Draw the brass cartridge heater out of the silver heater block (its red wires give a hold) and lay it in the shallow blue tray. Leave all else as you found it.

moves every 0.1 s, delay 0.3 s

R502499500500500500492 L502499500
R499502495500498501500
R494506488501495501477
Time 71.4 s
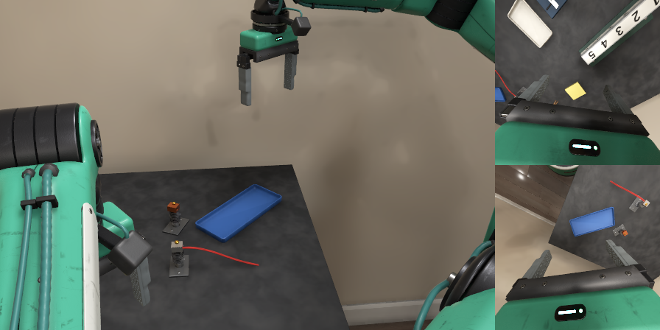C530 R513581461500600500427500431110e604539479 L461597331501600499427500432110e486577249

R487512476501491502500 L501499499
R480518465501487504482
R477522459502484505500
R476523458502483505480
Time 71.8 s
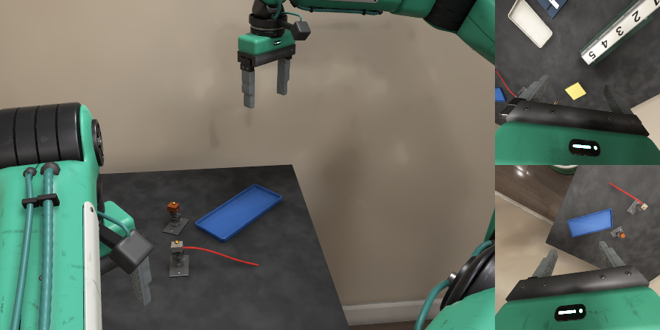C530 R512583458499600500430500429084e602540478 L461597331501600499427500432110e486577249

R477523458502482504500
R477524459501482505488
R478526461501482505500e476513483
R479527463502483505500
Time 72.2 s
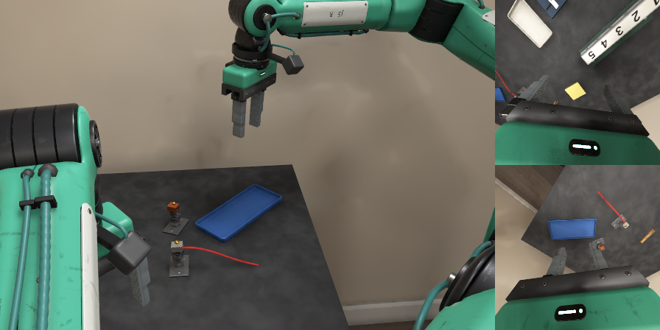C530 R502591443493600502446498416046e593544473 L461597331501600499427500432110e486577249

R481530465502484505500
R481535466502484504500
R482539468501484504500
R483540470501483505500
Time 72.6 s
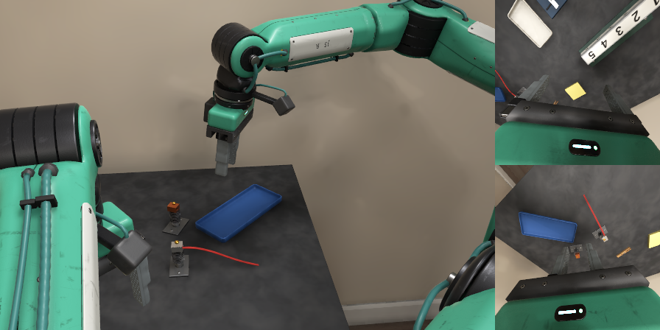C530 R491604424486599502473498404034e583549466 L461597331501600499427500432110e486577249

R487535476501485505500
R492526482501489503500
R496515489501494502500
R498507495
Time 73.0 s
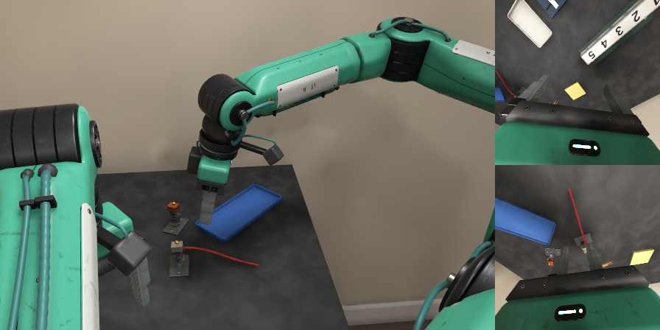C530 R484618413481598500493499400034e575559460 L461597331501600499427500432110e486577249

R500502499500499501500
hold
hold
hold
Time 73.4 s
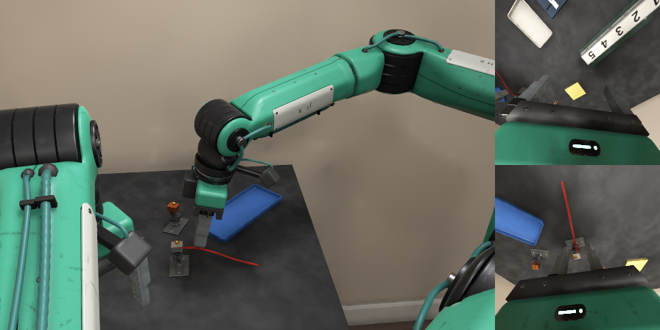C530 R481627407478597499504500400034e572563457 L461597331501600499427500432110e486577249

hold
R502499499
R503498499
hold
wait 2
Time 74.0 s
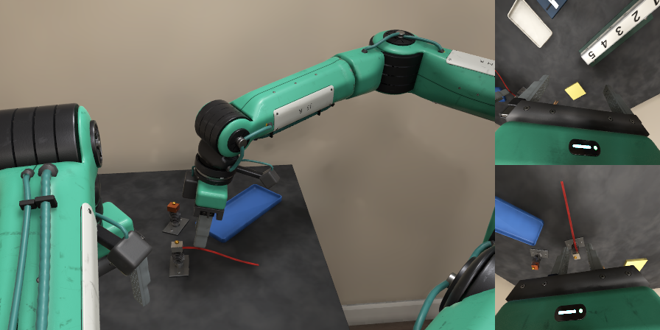C530 R481627407478597499505500400034e572564457 L461597331501600499427500432110e486577249

R498506502500500500497
R495512503500499500493
R494517503
R495516503500499500500
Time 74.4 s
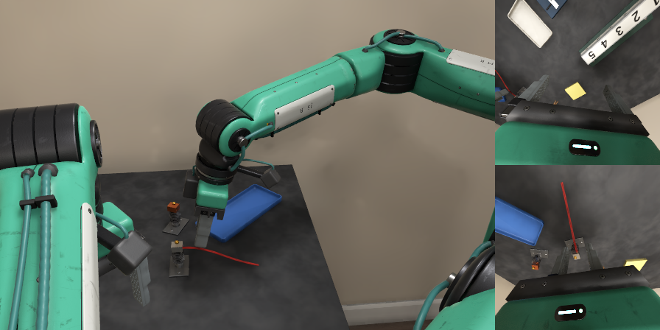C530 R481627407477597499505500400034e572563457 L461597331501600499427500432110e486577249

R497515502
R498511501
R499506500
hold
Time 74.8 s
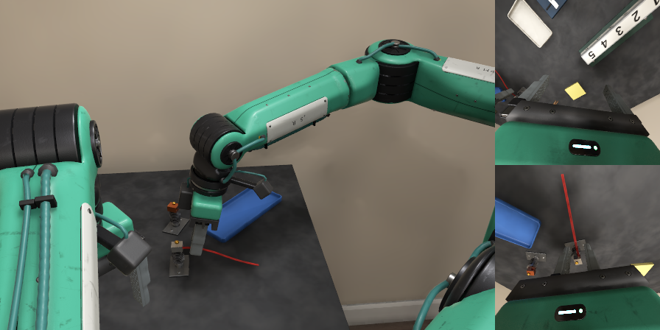C530 R478634408478598498506500400027e571568456 L461597331501600499427500432110e486577249

hold
R502498500500500501473
hold
hold
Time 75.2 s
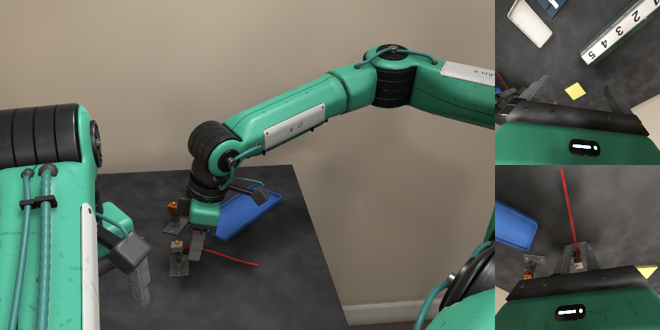C530 R478636409478598498506500400027e570570455 L461597331501600499427500432110e486577249

hold
hold
hold
R505499500
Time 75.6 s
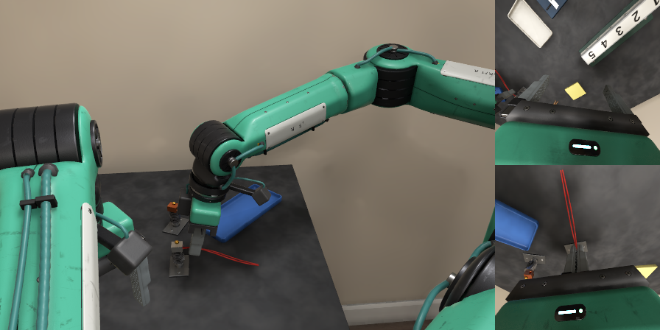C530 R478636409477597498506500400001e570570455 L461597331501600499427500432110e486577249

R509499500
R511499501
R512499500
R512499500501500499500
R512498500
R511497501
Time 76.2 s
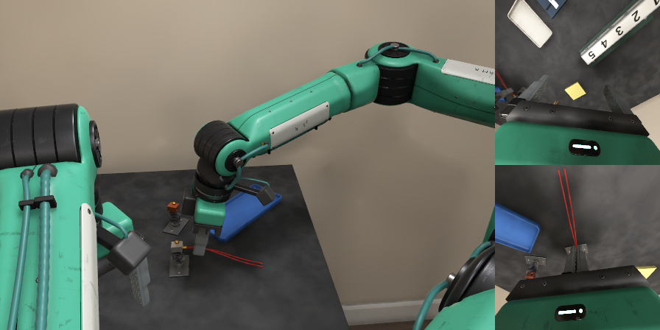C530 R480636409477597499506500400001e572569457 L461597331501600499427500432110e486577249

R510496501
R507496500
hold
hold
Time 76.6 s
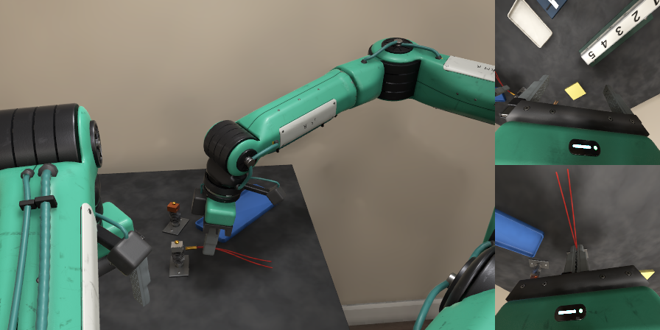C530 R484636409478598499506501400001e574568460 L461597331501600500427500432110e486577249

hold
R502494502499504500500
R503488504499508500500
R503480507498513500500
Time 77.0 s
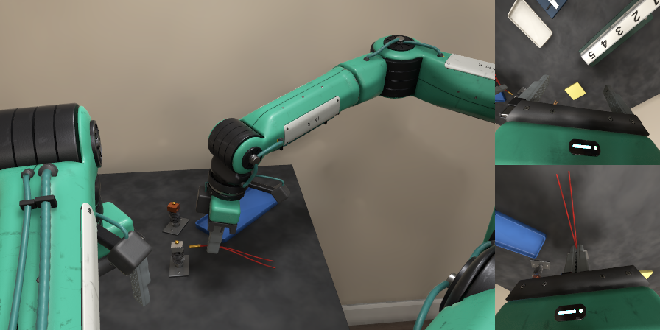C530 R486635409478598499506501400001e574567461 L461597331501600499427500432110e486577249

R504475509498517499500
R505473512498520499500
R506475514498520499500
R507480517498520499500
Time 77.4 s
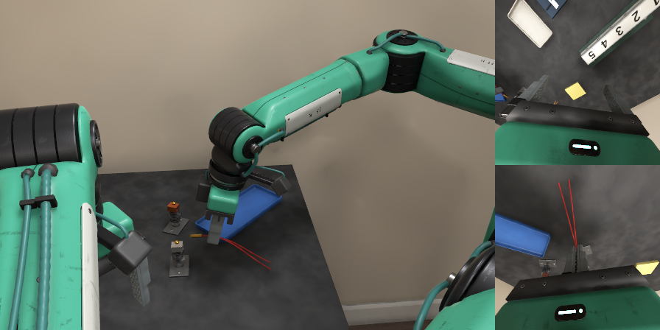C530 R486630411478598500492498400001e575565461 L461597331501600499427500432110e486577249

R508485518498520499500
R507490516498520499500
R506493513498520499500e504493502
R506495512498520499500e502495501
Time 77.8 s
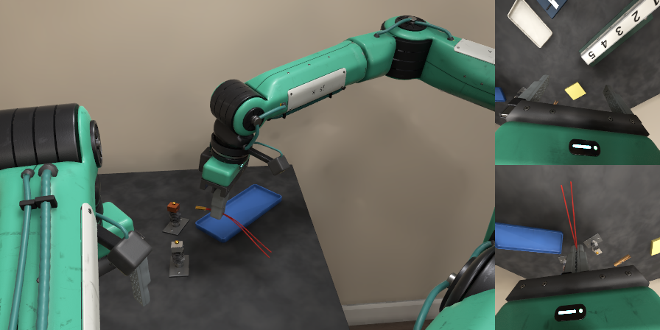C530 R489621417481598504464496407001e578559463 L461597331501600500427500432110e486577249

R506495513498519499500e503496502
R506496514498519499500e504497503
R506496514498520499500
R507496515498520499500
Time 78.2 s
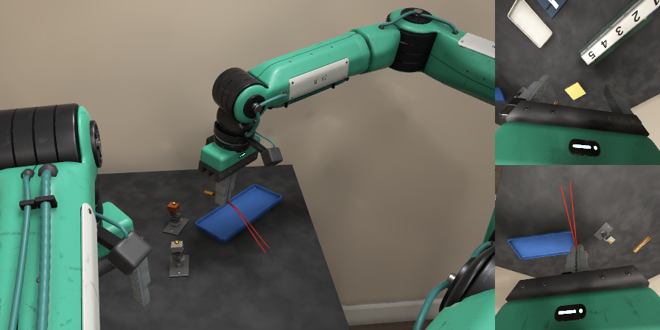C530 R491618423483598506438494421001e580556465 L461597331501600499427500432110e486577249

R507497516498520499500
R507498516497520499500
R507498515497519499500
R507499515498519499500
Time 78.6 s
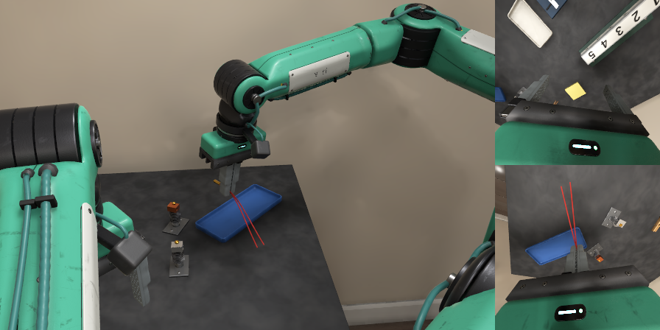C530 R493617429487599507419493442001e582554467 L461597331501600499427500432110e486577249

R507499515498520499500
R507499513498520499500
R507499513498520499500
R506499513498520499500
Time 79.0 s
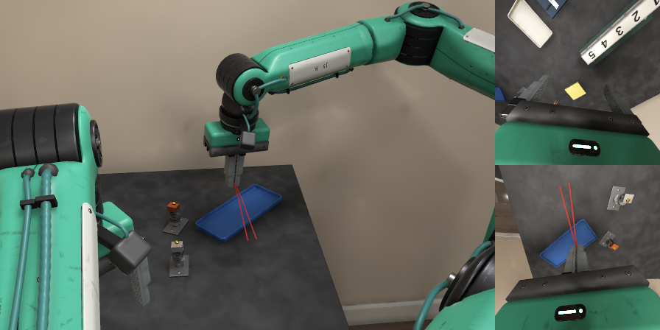C530 R495617436490599506406493468001e585554470 L461597331501600499427500432110e486577249

R506500513498520499500
R507501514498519499500
R508502517498519499500
R508504518498520499500
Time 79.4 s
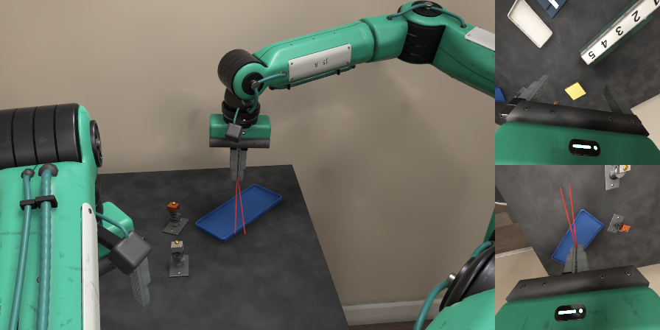C530 R497617441494600505400494497001e587554471 L461597331501600499427500432110e486577249

R508506518498520499500e504501504
R507508515498520499500
R506508514498519499500
R506509513498519499500
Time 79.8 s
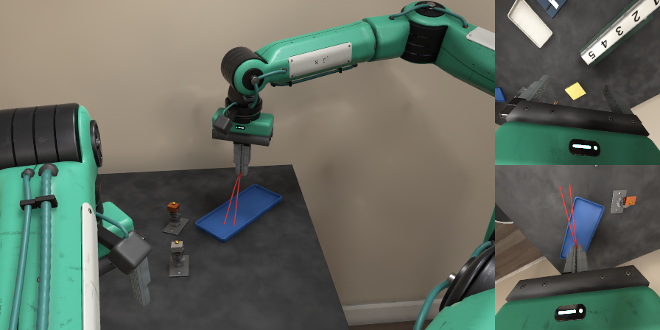C530 R499618447496600504403496522001e590554474 L461597331501600499427500432110e486577249

R506509512498519499500
R505507510498516500500
R504505507499512500500
R503502504500507500500
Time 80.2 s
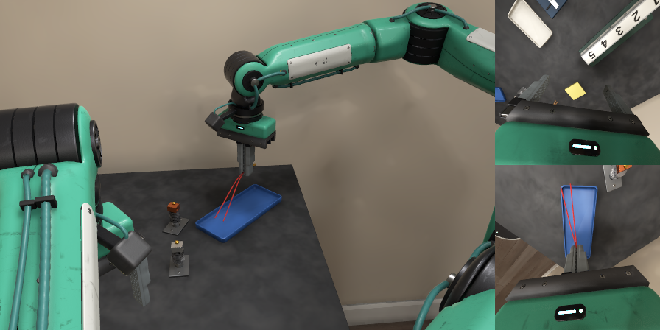C530 R502622454499600501414499552001e592555476 L461597331501600500427500432110e486577249

R502500502500503500500
R502499501
hold
R502499500500500500500
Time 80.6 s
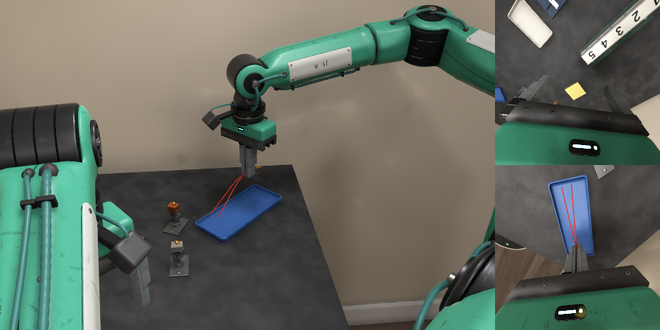C530 R503625457500600500423500564001e593557477 L461597331501600499427500432110e486577249

hold
R501501500
R502509501
R504519502
R506529502
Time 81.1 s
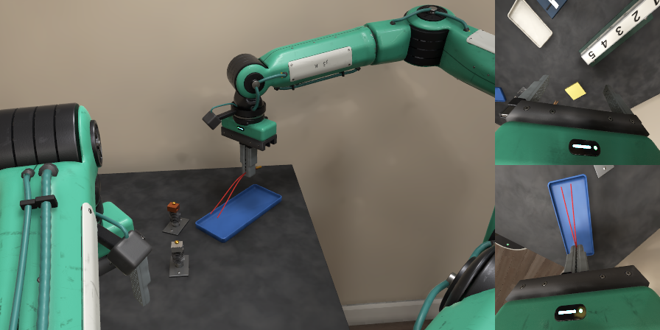C530 R503625457500600500424500565001e593557477 L461597331501600499427500432110e486577249

R506534502
R505531502
R504523502
R503516501
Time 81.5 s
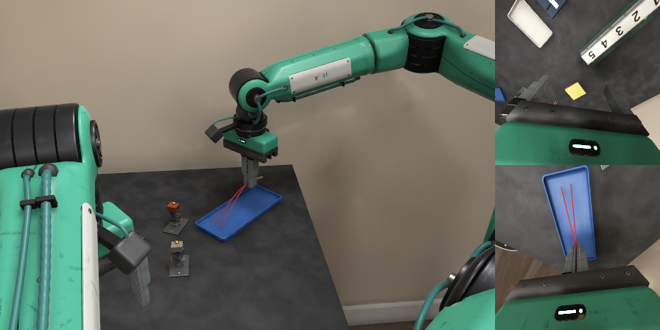C530 R504632458500600500424500565001e593561478 L461597331501600499427500432110e486577249

R503511500
R502505500
hold
hold
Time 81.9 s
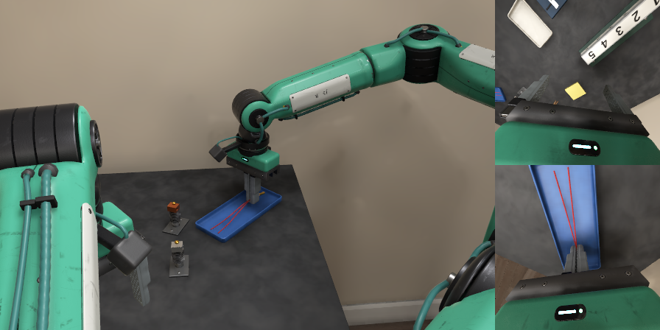C530 R505644458500600500424500565001e593567479 L461597331501600499427500432110e486577249

R501499500
R501499500500500500521
hold
hold
hold
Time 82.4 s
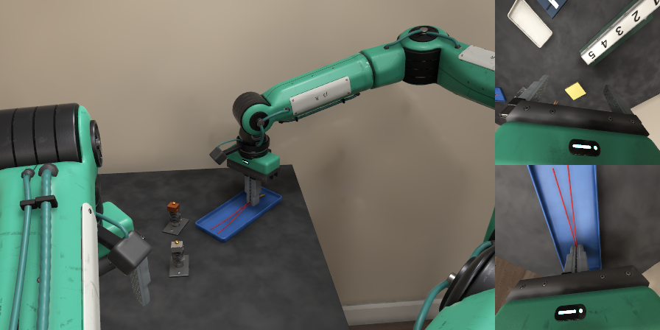C530 R505645459500600500424500565001e593567480 L461597331501600499427500432110e486577249

R501498500500500500504
R501491500
R502482499500500500529
R504468497
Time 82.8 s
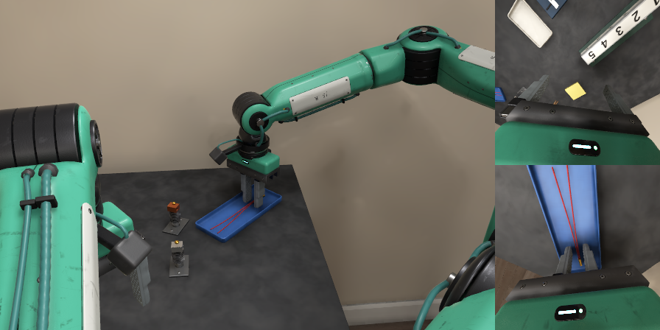C530 R505645459500600500424500565022e593567479 L461597331501600499427500432110e486577249

R506457495500501500540e504475499
R509452492500501500539
R510454490500500500534
R509464492
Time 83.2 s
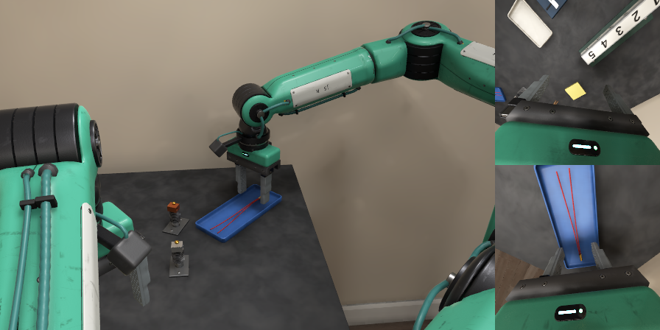C530 R505638458500600500424500565055e594564480 L461597331501600499427500432110e486577249

R506476495
R504489497
R502496499
hold
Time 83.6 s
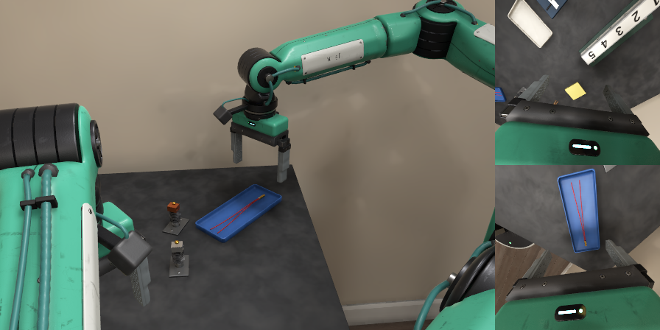C530 R508621455500600500424500565110e598553480 L461597331501600500427500432110e486577249

hold
hold
hold
hold
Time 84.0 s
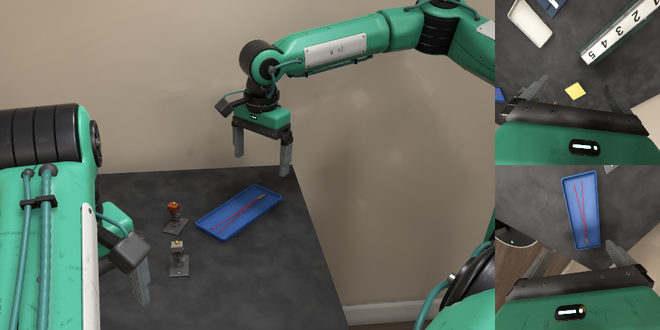C530 R509617454500600500424500565110e598552480 L461597331501600499427500432110e486577249

hold
hold
hold
hold
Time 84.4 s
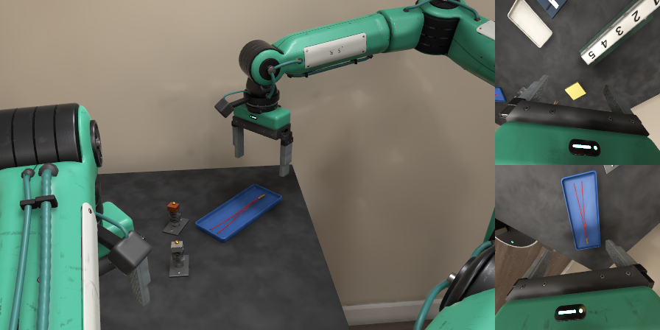C530 R509617454500600500424500565110e598552480 L461597331501600499427500432110e486577249

hold
hold
hold
hold
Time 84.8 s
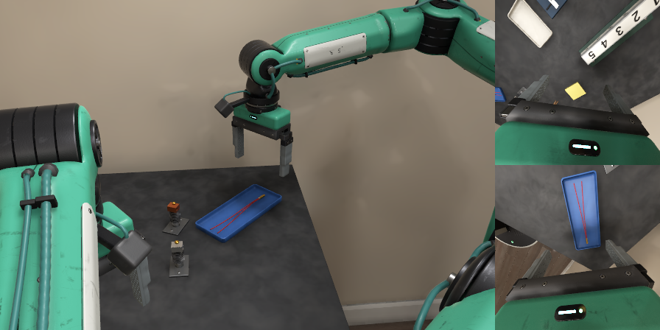C530 R509617454500600500424500565110e598552480 L461597331501600499427500432110e486577249

done
